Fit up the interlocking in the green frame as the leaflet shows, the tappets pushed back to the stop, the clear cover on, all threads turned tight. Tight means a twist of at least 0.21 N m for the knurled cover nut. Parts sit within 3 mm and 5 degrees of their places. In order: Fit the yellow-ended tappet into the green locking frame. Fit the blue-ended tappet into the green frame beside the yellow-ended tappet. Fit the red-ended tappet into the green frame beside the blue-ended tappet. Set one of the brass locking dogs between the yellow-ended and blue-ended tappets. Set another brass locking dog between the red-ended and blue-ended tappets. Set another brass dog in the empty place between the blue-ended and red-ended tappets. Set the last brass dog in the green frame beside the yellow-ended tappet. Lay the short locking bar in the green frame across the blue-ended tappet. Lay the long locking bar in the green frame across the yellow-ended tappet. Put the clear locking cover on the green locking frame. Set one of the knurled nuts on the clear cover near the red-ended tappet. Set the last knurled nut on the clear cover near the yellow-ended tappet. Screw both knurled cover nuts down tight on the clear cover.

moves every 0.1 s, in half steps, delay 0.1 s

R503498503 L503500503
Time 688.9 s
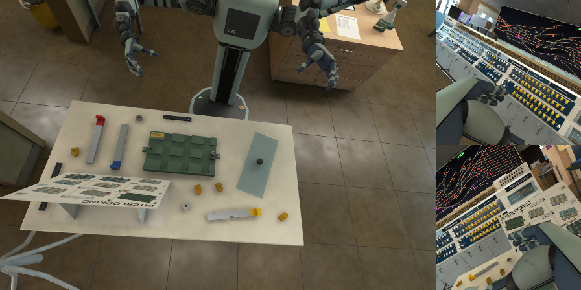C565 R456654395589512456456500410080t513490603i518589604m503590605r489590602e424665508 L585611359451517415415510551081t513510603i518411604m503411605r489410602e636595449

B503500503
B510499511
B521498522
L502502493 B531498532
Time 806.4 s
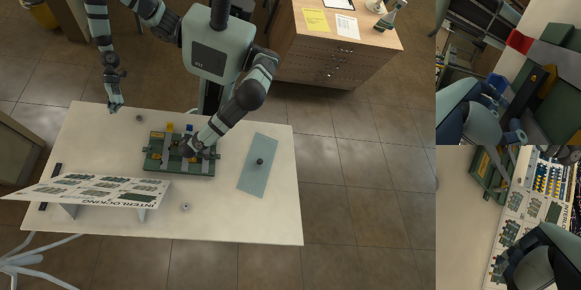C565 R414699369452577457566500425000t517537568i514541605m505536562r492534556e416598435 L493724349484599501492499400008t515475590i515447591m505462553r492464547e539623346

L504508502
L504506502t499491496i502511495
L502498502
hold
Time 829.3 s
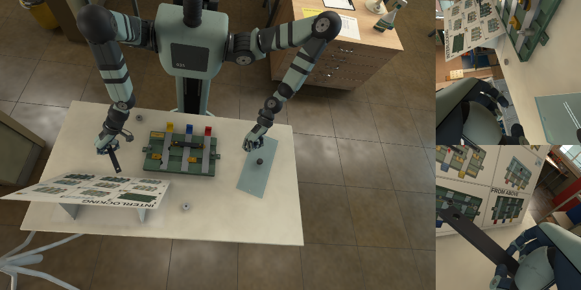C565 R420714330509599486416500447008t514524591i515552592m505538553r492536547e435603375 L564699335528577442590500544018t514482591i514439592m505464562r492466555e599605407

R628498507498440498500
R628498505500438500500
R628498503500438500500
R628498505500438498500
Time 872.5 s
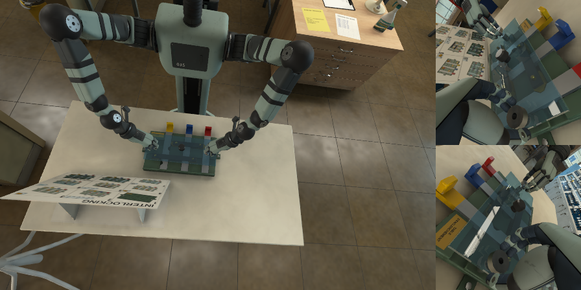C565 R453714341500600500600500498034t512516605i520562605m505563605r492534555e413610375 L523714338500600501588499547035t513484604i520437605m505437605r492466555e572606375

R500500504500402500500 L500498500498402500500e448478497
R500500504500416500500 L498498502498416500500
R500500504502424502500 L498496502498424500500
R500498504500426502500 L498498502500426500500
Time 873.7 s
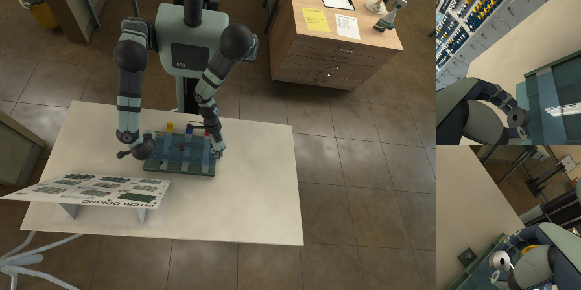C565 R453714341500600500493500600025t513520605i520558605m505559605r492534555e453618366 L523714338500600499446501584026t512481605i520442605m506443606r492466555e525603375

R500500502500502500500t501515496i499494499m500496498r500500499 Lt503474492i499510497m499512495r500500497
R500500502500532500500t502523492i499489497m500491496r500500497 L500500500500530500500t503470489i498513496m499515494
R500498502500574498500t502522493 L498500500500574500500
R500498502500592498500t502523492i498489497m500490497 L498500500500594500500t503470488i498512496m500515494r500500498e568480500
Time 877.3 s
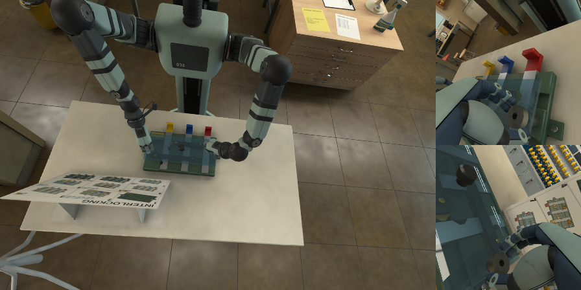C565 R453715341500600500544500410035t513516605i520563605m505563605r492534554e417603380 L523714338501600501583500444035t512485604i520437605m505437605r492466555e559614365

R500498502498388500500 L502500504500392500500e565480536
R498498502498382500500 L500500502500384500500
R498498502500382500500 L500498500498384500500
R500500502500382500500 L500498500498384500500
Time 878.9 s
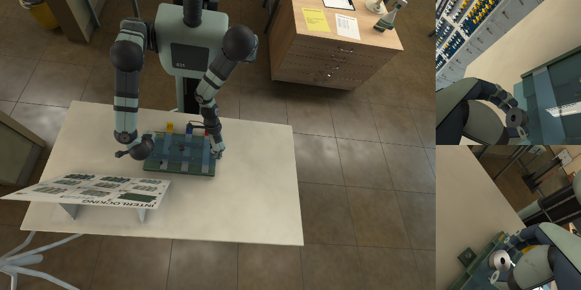C565 R453714341500600500493500600025t513521605i520559606m505558606r492534555e453619366 L523714338500600500446500584026t512481605i520442605m505442606r492466555e526603375

Rt501517495i499491498m499492497r500500498 L498500502500500500500t502484496i499506498m500507497r500500497
Rt502525491i498487496m499488495 Lt502478493i498510497m499510496
R498498502500504500500t502523492r500500497 L498498500500502500500m499510496
R498498502500536500500t503524491i498485495m500488495 L498498500500534500500t503477493i499511497m500512496r500500498
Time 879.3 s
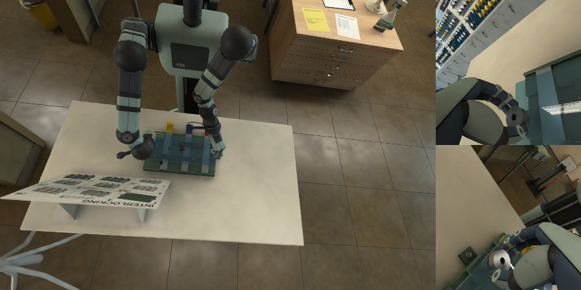C565 R453714340500600500493500600021t513523604i520558605m505556605r492534554e453619366 L523714338500600500445500584022t512478604i520444605m505444605r492466553e526603374

R498498502500578502500m500488495r500500498 L500498500500576502500t503477492i499512497m500512496r500500498e564484494
R498496502500594502500t504526489i498484495m500487495r500500498 L500498500498594502500t504475491i499512496r500500498e572478502
R498496502500584500500t505527489r500500498 L498498500498586502500t504473490i498512496m500512495r500500498e570482504
R498496502500576498500r500500498 L498496500498576500500t503474490r500500498
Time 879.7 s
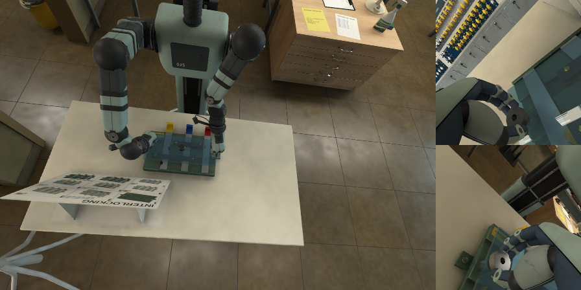C565 R453715341499600500536500593020t511524604i520557605m505556605r492534551e438617365 L523714338500600501486499599021t512479604i520445605m505445605r492466551e535600375

R500496502500574500500t505525491i499486496r500500498 L498498500498574500500t502478492i499509497m500509496r500500498
R500496502500576500500t505522492i499487496m500489496r500500498 L500498500498576502500t502480494i499508498m499508497r500499498
R500496502500576500500t505520493i499488497m500490496r500501498 L500498500500576502500t502482495i499507498m499507498
R498496502500582500500t504516495i498491497m500492497 L500498500500582500500t501484496i499506499m500505498
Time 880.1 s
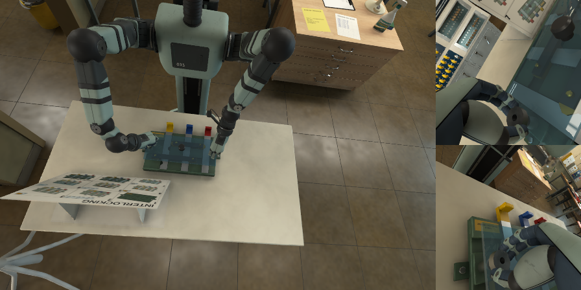C565 R453715341499600500580500561020t512523604i521557605m505556605r492534549e424614368 L523714338500600500539500592022t512479604i520445605m505445605r492466549e558601374

R498496502498596500500t503514496i498492498m500493498e433480540 L498498500500598500500t500485496r500499499
R498498502498610500500t503513496m500494498r500501499 L498498500500614502500t499486496i500505498m500504498
R500498502500616500500t503514496i499491498 L500498500498620502500
R500498500500618500500t503517495i499490497m500492497 L500498500498620500500t499484496i499506498m500505498
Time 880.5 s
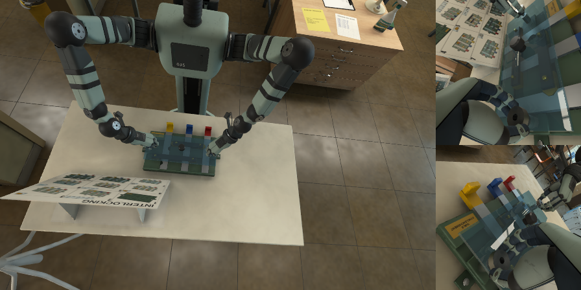C565 R453715341499600500599501485021t512523604i520558605m505556605r492535547e408609378 L523714338500600500593500536022t514479604i520444605m505445605r492464547e572608373

R500498500500618500500t503519494i498489497 L500498500500620500500t499478493i498510497m500508497
R502498500498612500500 L500498500500612500500t500472489i498514495m500512495
R502498500498596500500e552478493 L500498500500598500500t500471489i498515495
R502498500498582500500 L500498502500584500500i498516495m500513495
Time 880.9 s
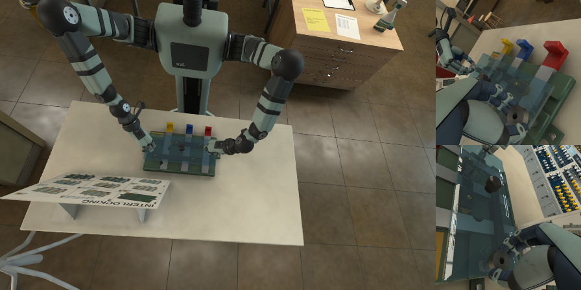C565 R452715341500600501556501417021t512522604i520557605m505555605r492536547e413604380 L523714338500600499590500457021t514477604i520443605m505445605r492464547e561613365

R504498500500576500500 L500498502502578500500t500474490
R504498500500574502500 L500498502502576498500t500476491i498513496m500512495
R504500500500574502500 L500498502500574498500t499480493i498511497m499510496
R504500500498578500500t503514496i499493498m500495498e612508491 L500498502500576498500t499486496i499508498m499507498
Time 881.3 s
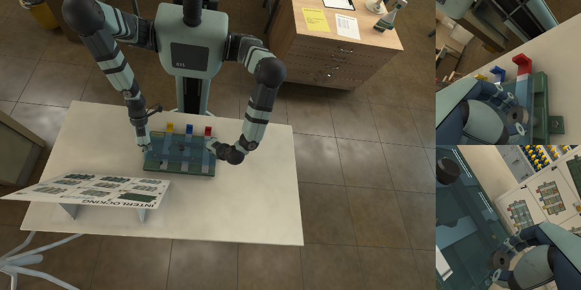C565 R452715341500600501511501401021t512522604i520557605m505555605r492536547e430600378 L523714338499600500558501419021t513477604i521443605m506444605r492464547e551616362

R504500500500588500500t501505499i500498499m500498499e582522486 L502498500500586498500t500495499i499503499m500503499
R504500500500596500500t501500500i500501500m501500500 L500498500500596498500t501500500i500500499m501500500
R504500502498574502500t501499500m500501500 L500498500500572498500t501501500i500499500
R504500502498534502500i500501500 L500498502500532498500t500501500m500500499
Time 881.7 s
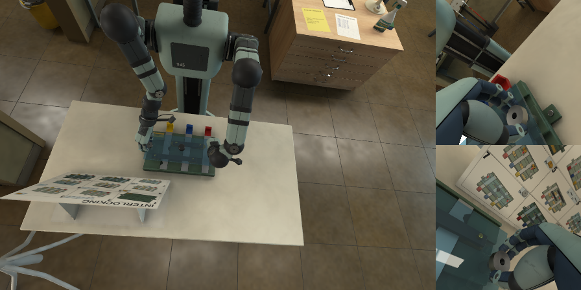C565 R452715341500600501452501412023t510521604i520557605m505556605r492536547e451602377 L523714338499600500501500400023t513478604i521441605m505442606r492464547e533618362

R504500500500480500500t502500500i500502500e478500495 L504500502500478498500t500501500
R502500500502432500500t502498500i500503500m500502500 L504500502500432498500t500503500i500499500m500498500
R500500502502410500500t502495500i500505500m500505500r500499502e432480506 L502500502502410498500t500506500i500495500m500495500r500501502
R500500502500414500500t501495500i500503500m500506500r500499504e440480514 L500498502502414500500t500505500i499495500m500495500r500501504
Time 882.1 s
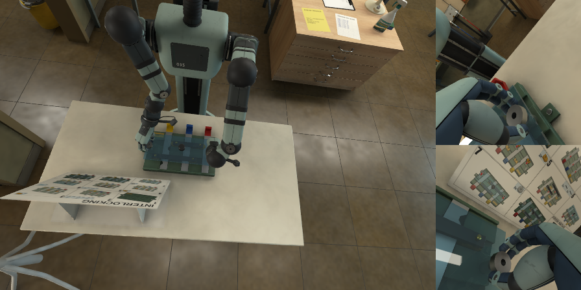C565 R453715341500600500459501409027t512519604i520559605m505558605r492536547e448602376 L523714338499600500510500400026t513479604i521440605m505441605r492464547e535618361

R500496502498422500500t500497500m500504500r500499504 L500498504500422500500i499497500r500501504
R498496502498424500500m500501500r500499505 L500496504500426500500i499501500m500499500r500501505
R494498500500424500500t500501500r500499505 L498496502500426500500m500501500r500501504
R494500500500424500500 L496498502500426500500r500501504
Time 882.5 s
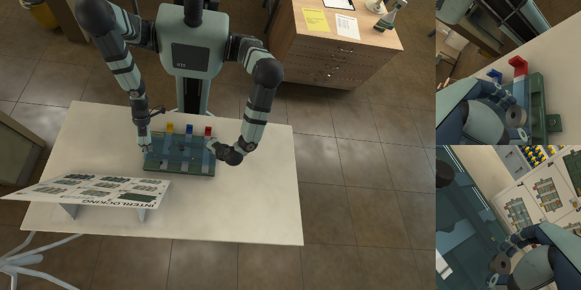C565 R453714341499600500523500403035t512515604i520562605m505563605r492534552e423601379 L523714338500600500569500428035t513484604i520437605m505436605r492466552e556615363

R498498502500418500500 L498500502500422500500e565488522
R500498502500404500500 L502500502500406500500
R500498502500390500500 L502498504500392502500
R500498502500382500500 L502498504500384500500
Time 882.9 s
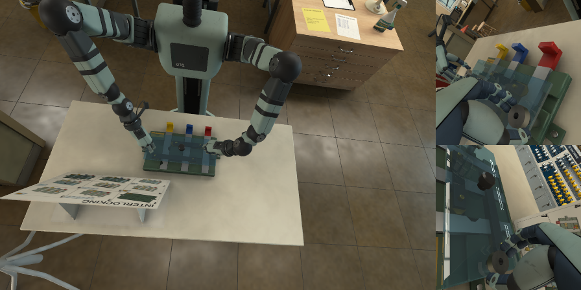C565 R453715341499600501570501428034t513516604i520562605m505563605r492534555e409605381 L523714338500600500596500473034t513484604i520438605m505437605r492467555e566612368

R500498502500382500500 L500498502500384500500
R498500504500382500500 L500498500500384500500
R500500504502386498500 L500498500500386500500
R500500504502400500500 L500498500500400500500e452478497
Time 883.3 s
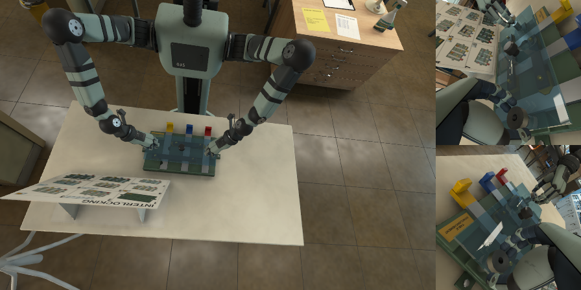C565 R453715341499600500600501505034t513516604i520562605m505563605r492534555e412610375 L523714338500600501584499554034t513484604i520438605m505437605r492467555e573607375

R500500504500416500500 L498498500498416500500
R500498504500424500500 L498498500498424500500
R500498504502426500500 L498498502500426500500
R500500504500428500500 L498498502500426500500
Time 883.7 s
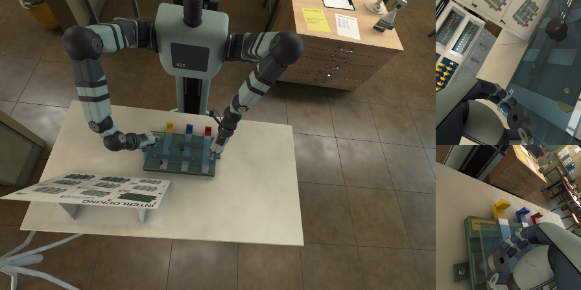C565 R453715341500600500575500566034t513516604i520562605m505563605r492534555e424615368 L523714338500600500533500594034t513484604i520438605m505437605r492467555e557601374

R500500504500426500500t500501500m500499500 L498498502500424500500t500499500i500501500m500501500e388504499
R502500504500416500500t500504500i500496500m500496500 L500500502500414500500t500496500i500505500m500505500e422520490
R504500502500404502500t500505500m500495500 L502500502500402500500t500495500i500505500m500505500
R504500502500424502500i500496500m500495500 L502500500500420500500i500505500m500505500
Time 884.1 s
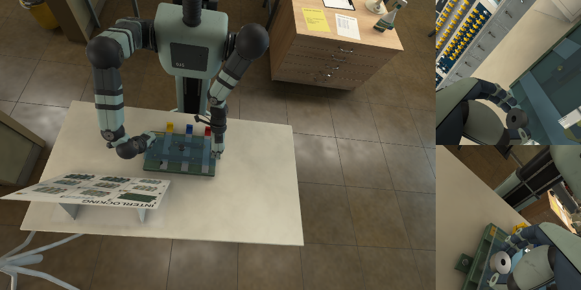C565 R452715341500600500528500596032t513517604i520562605m505562605r492534555e440617365 L523714338500600501479499598032t513483604i520439605m505439605r492467555e535601374

R502498502500464500500t500504500i500496500m500495500 L500498502500460500500t500496500i500504500m500504500
Rt500506499i500498500m500498499 Lt500499500i500501500m500501500
R498498502500500500500t501517495i499493498m500493497r500500498 Lt501487497i499506498m500506497r500499499
Rt503528489i498487496m500488494 L500500502500500500500t503476492i499511496m499512495r500500497
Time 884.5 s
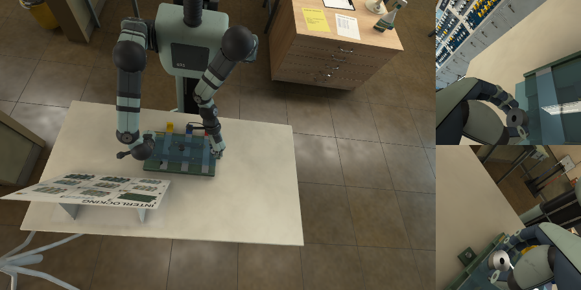C565 R453714341500600500493500600024t513521605i520558605m505557605r492534555e453619366 L523714338500600500445500584025t512480605i520443606m506442606r492467555e526603374

Rt503528488i498486495m500487494r500500497 Lt504471488i498514495m499515493
R500498504500528500500t504529488i498485495m500486494 L502498502498528500500r500500498
R498498504498570500500t504528489r500500498 L502498504498570500500t503471489i498513496m499516494r500500498
R498498504498592500500m499486495r500500498 L502498502498590500500m500515494r500500498e570480500
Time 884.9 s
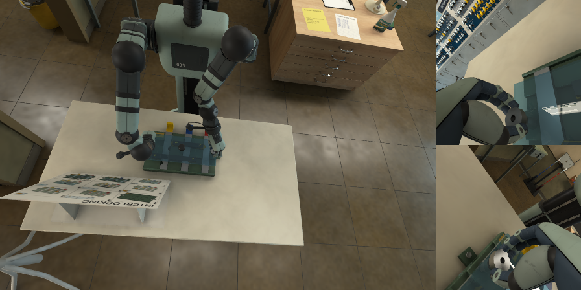C565 R453715340500600500507500600021t512523604i519557605m506556604r492534552e445618365 L523715338500600500458500591020t515477604i519446605m505444604r492466553e531602374

R498496504500588500500r500500498 L502498502498586500500t499474490m500514495r500500498e568480506
R500496502500580500500t505527489i499486496m499487495r500500498 L502496502498580500500t498477492i499511497m501511496r500500498
R500498502500574500500t505525491i499488497m500489496r500500498 L502498502498576500500t497482494i499508498m500509497r500500498
R500496502500574500500t505523492i499489497r500501498 L504498500498576500500t496486496i499506498m500507497r500500498
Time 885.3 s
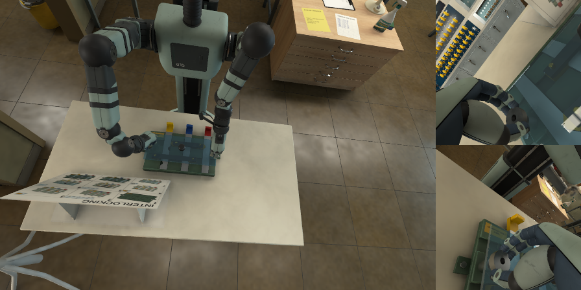C565 R453715341500600500558500581021t511523604i520557605m505556605r492534550e431616366 L523714338500600500511500599020t515478604i520446605m505444605r492466550e543599374

R500496502500576500500t505521493m500490496 L504498500498576500500t496489497i499505499m500506498r500499498
R500498504500582500500t504516495i499492498m500493497r500501498 L502498500498580500500t495492498i499504499m500504498
R500498502498594500500t503514496i499493498m500494498e433480538 L502498500500594500500i500503499
R500498502498610500500t503515496r499501499 L504500500500610500500i500504499r500499499
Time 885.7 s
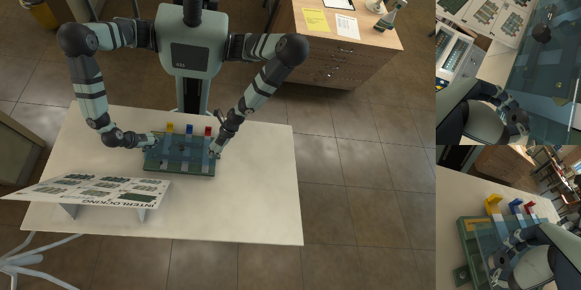C565 R453715341500600500595500530021t512522604i520557605m505556605r492535547e414612373 L523714338500600500568500574022t514479604i520445605m505444605r492465548e572606375

R500498502500616500500t503519494i498491497m499492497 L504498498498618500500t497486496i499506498m500507497
R500498502500618500500t503521494i498490498m499491497 L504498498498620500500t498480494i499509498m500510497
R502498502500618500500t504522492i498489497r500501500 L502498498498620500500t498478493i498510497m500512496r499499500
R502498500498614500500t504525491i498488497m500489496 L502498496500616500500t499476491i498511496m500512495
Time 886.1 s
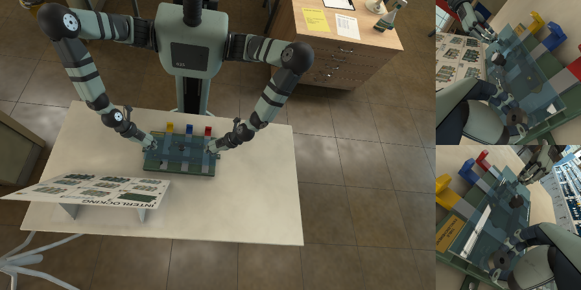C565 R452715341499600500591501458021t513522604i520557605m505556605r491536547e407608380 L523714339501600500600499509021t514478604i520445605m505444605r492465547e572610372

R502498500498598500500m500490496e546478495 L502498496500600500500t498478492
R504498500498584500500t503523492m500491497 L502498498500586500500t498481494i499509497m499511496
R504500500500578500500t503521493i499490497m500493497 L500498498500578500500t497484495i499508498m499510496
R504500500500576500500t502520493i499491497 L500498498500576500500t497485495m499509496
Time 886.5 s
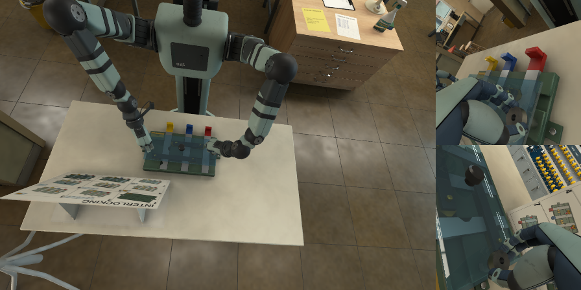C565 R452715341500600500533501406021t513522604i519557605m505555605r491536547e422602379 L523714339500600500575500434021t514478604i521445605m506443605r491464547e556615363

R506500502498574500500t502518494m500494497 L500498498498574500500t497487496i498507498m500508497
R506500502498574500500t502515495i499493498m500495498e634500497 L498498498498576500500t497490498i499505499m500506498
R504500502500584500500t502507499i500497500m500497500e602516493 L498498500498584498500t499496499i500502499m500503499
R504500500500596500500t502500500i500500501m500499500e586524492 L498498500498596498500t501500500i501500500m500501500
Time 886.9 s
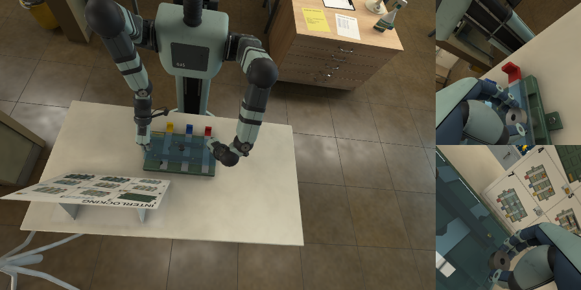C565 R452715341500600500488500401022t511522604i519557605m505556605r491536547e443600378 L523715338499600500537500407021t513478604i520445605m506443605r491464547e545617361

R504500502498580502500t502499500i500501500m500499500 L498498500500580498500t501500500m499500500
R502500502498542502500t502500500m500500499 L498498500500542498500t500501500i500499500m500499500
R502500502500490502500t501500500i500501499m500500499 L500498500500490498500
R502500502502440500500t501498500i500503500m500502500 L500498502500438500500t499502500i499498500m500498500
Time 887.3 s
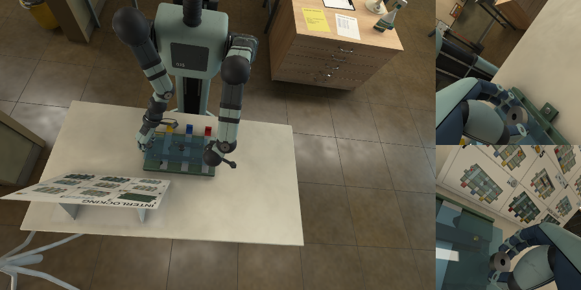C565 R452715341500600499440499420025t513520604i520558605m505557605r491536547e456603377 L523715338500600500486500401024t514479604i521443605m505442606r491464547e527618363

R500500502502412500500t500495500i500505500m500505500r500499502e420484500 L500500502500412500500t499505500i499494500m500495500r500501502
R500500502500412500500m500506500r500498505e424482506 L500498502500412500500i499494500m500495499r500501504
R498498502498420500500t500498500i500502500m501504500r500498505e420488506 L500498502500422500500i499495499r500501504
R498496500498424500500m501501500r500498505 L500498504500426502500i499499500m500500499r500501505
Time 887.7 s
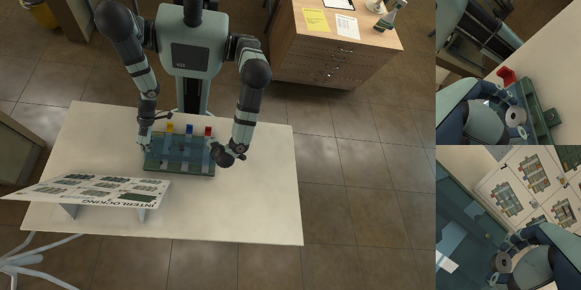C565 R453715341500600501487501401033t513516604i520562605m505562605r491535549e444600378 L523715338500600500538499407033t513483604i520438605m505437606r491465549e545617361

R498496500500424500500r500499504 L498500504500426502500m500501500r501501504
R496498500500424500500 L498498502500426500500r501501503
R496498502500420500500r500500502 L498498502500424500500i500501500r500501502
R498498502500406500500 L500498502500410502500
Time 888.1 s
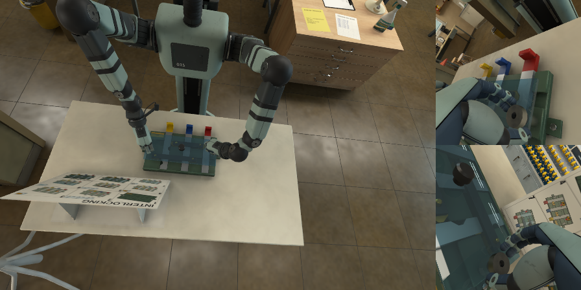C565 R453715341499600500540500408034t513516604i520562605m506563605r491533554e420602379 L523715338500600500580500441035t513484604i520437605m505437605r492466554e559614364

R500498502500392500500 L502498502500394502500r500500501
R500498502500384500500 L502498502500386502500
R500498502500382500500 L500500502500382500500
R500500504500382500500 L500500502500382500500e515482524
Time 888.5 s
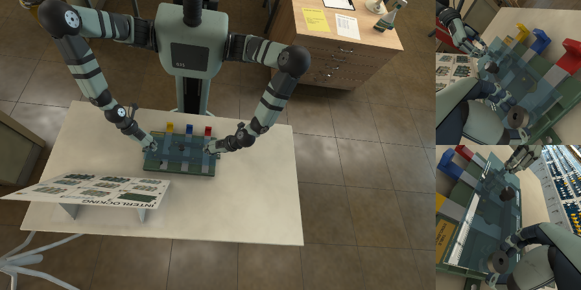C565 R453715341499600500592501460034t513516604i520562605m506563605r491533555e409607379 L523714338500600500600500510035t513484604i520437605m505437605r492466555e571610372

R500500504502384500500 L500498500500386500500
R500500504502398500500 L500498500500398500500e460480499
R500500504502414500500 L500498500498414500500
R500500504500422500500 L498498502498422500500
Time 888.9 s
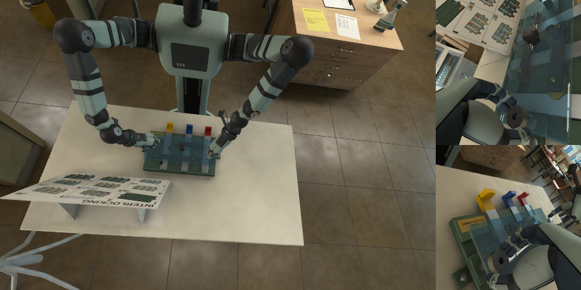C565 R453715341500600500592501540034t513516604i520562605m506563605r491533555e419613371 L523715338500600501561499579035t513484604i520437605m505437605r492466556e570605375

R500498504500424500500 L498496502500424500500
R500498504500428500500 L496496502500426502500
R500500504500428500500 L498498500500426502500e370496503
R500500504500420502500t500504500i500497500m500497500 L500500502500418500500t499496500i500504500m500503500e400514495
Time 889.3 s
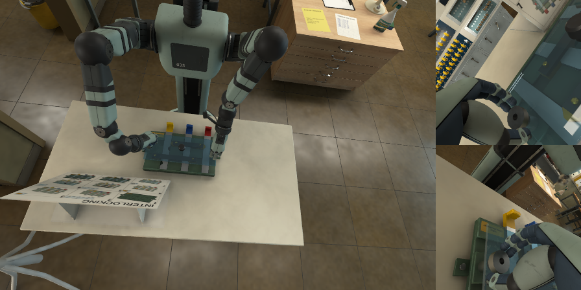C565 R453715341500600500551500586034t513516604i520562605m506563605r491533555e435617365 L523714338500600500504500600035t513484604i520437605m505437605r492466556e539600374

R502500504500406502500t500505500i500496500m500496500 L500500502500404500500t499495500i500505500m500505500e416524494
R504500502500416502500i500496500m500496500 L502500500498412500500i500505500
R504500502500454500500t499504500i500496500m500496500 L502498502498450500500t500496500i500505500m500505500
Ri500499500m500499500 Lt501498500i500501500m500501500
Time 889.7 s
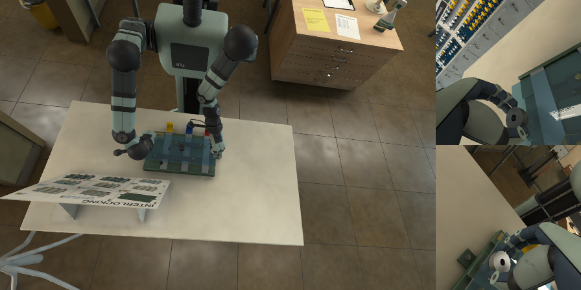C565 R453715341500600500499500600027t513520604i520559605m506559605r491533555e452618366 L523715338500600500451500587028t512481605i520442605m505441605r492466556e527603374

Rt500513497i499494499m499495499r500501498 Lt502489498i500504499m500503499r500500498
Rt502521494i499491498m499492497r500500497 Lt502479494i499509497m500508497
Rt502521492i499490497m499491496 Lt503473490i498512496m499511495r500500497
R500498504500504500500t502522493i499489497m500489496r500500498 L502500500500504500500t503472489i498513496m499512495
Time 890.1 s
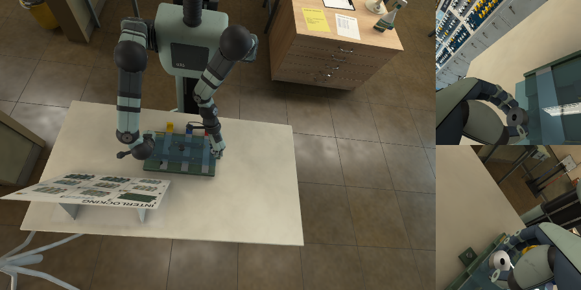C565 R453715341500600500493500600022t513522604i520557605m505557605r491534554e454619366 L523714338500600499445501584023t512479604i520444605m505443605r492466554e525603374

R500498504500538500500t502523492i499488497m500489496r500500498 L502500500500538500500r500500498
R500498502500576500500t502524491m500488496r500500498 L502500500502576500500t503471488i499514495m500513495r500500498e564484494
R500498500502590500500t503528489i498487496m500487495r500500498 L502500500500590500500t502471488r500500498e568478502
R500496500502584500500r500501498 L502498500498584500500t501472489i499513496r500500498e570482504
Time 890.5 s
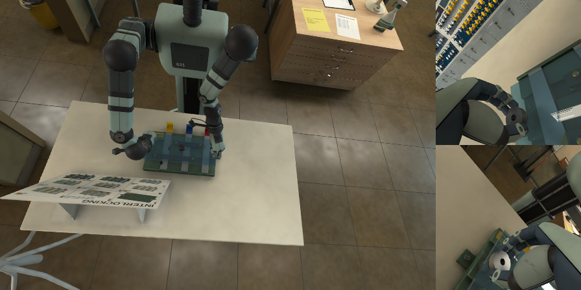C565 R452715341500600500528500596021t512522604i520556605m505557605r491534551e438618365 L523715338500600501477499597021t513478604i520445605m505444604r492466551e534600374

R500496502500578500500t504525490i498488496m499488495r500501498 L502498500498578500500t501474490i498512497m500511496r500500498
R502498502498574500500t503522492i498490497m499489496r500501498 L502500498500576502500t501477492i498510497m500510497r500500498
R502498500500574500500t503520493m499490496r500501498 L504500498500576502500t501480494i498508498m500508498r500499498
R502496500500574500500t503519494i498491498 L504498500498578502500t500483495i499506498m500506498
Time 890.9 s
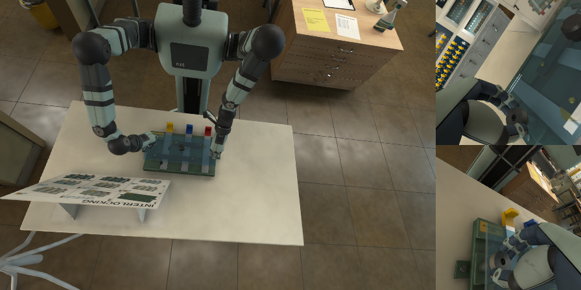C565 R453715341500600500571500571021t512523604i520556605m505557605r491535549e427616367 L523715338500600501526499597021t513478604i520446605m505444604r492466549e551600374

R500496500500582500500t502519494m500491497r500501499 L502500498498584500500t499487497i499505499m500504499r500499499
R500498500498598502500t502518494 L502500498498600500500t498488497i499504499r500499499
R500498500498610502500t501517495i499491497m500492497e439476544 L502500498498612502500t499487497i499505499
R500498500500616500500 L504500498498618502500t499484495i499506498m500505498r500499499
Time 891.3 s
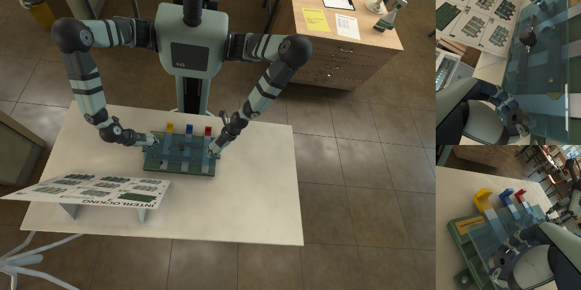C565 R453715341500600501599500517022t513522604i520557606m505557605r491536547e415611373 L523715338501600501577498564022t513479605i520445605m505444605r492465548e570606375

R500498498500618500500 L502500498498620502500t499482495i499507498m500506498
R500498498498618500500t502518494 L502500498498620502500t499481494i499509497m500507497
R502498498498612502500t502521493i499491497m500491497 L502500498498614502500t499477492i499511496m500510496
R502498498498596500500t502523492i499490497m500490496e554476495 L502500498500600500500t499476491i498512496m500511496
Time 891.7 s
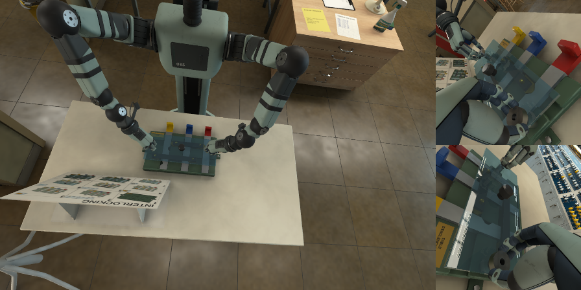C565 R453715341500600501577501437022t513522604i520556605m505556605r491536547e408606380 L523715338500600500599500484022t513478604i520444605m505444605r492464547e568611369

R502498500498584500500t503526491i498488497m500489496 L500500498500588500500t500476491
R502498500500580500500 L500500498498580500500t500476491i498513496m499512495
R502500500500578500500t503525491 L500500498498578502500
R502500500500576500500t503523492i499490497m499490496e636492492 L500500500500576502500t500477491i498512496
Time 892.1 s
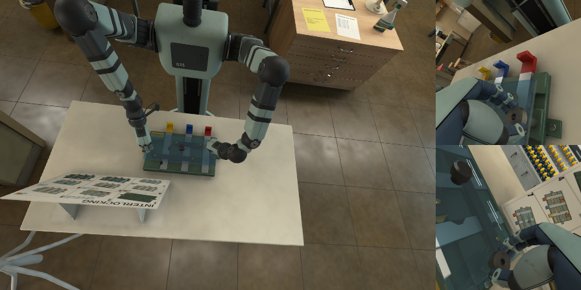C565 R453715341500600501517501401021t513522604i520556605m505556605r491536547e432600378 L523715338500600500563500422021t512477604i520444605m505443605r492464547e551616362

R502500500500578500500t502516496i499493498m500493498e604510489 L500500500500578500500t500484495i498509498m500509497
R502500502500588500500t501505499i500498499m500498499e580522486 L498500500498588500500t501495499i500502499m500503499
R502500502500596500500t501500500i500501500m501500500 L498498500498594500500t501501500i501500500m501500500
R502500504500570500500t501500500m500501500 L498498500500568500500i500499500
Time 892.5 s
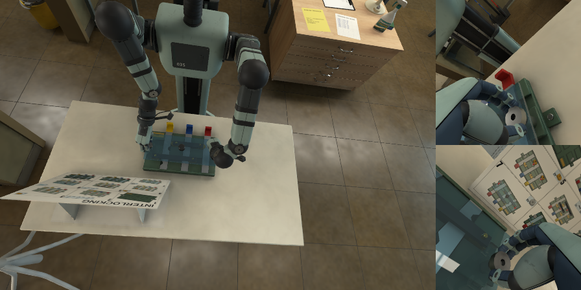C565 R452715341500600500459500409023t512521605i520556605m505557605r491536547e452602377 L523715338500600500508500400023t512478604i520443605m505442605r492464547e532618362

Rt501500500i500501500 Lt500501500m500499500
R502500502500474500500t501499500i499501500m500501500 L502500502500474500500t499501500i499500500
R500502502502428500500t501497500i499503500m500502500 L502500502500428500500t499503500i500498500m500497500
R500500502500410500500t500494500i500505500m500505500r500499503e430482506 L500500502500410500500t500505500i500495500m500495500r500501503
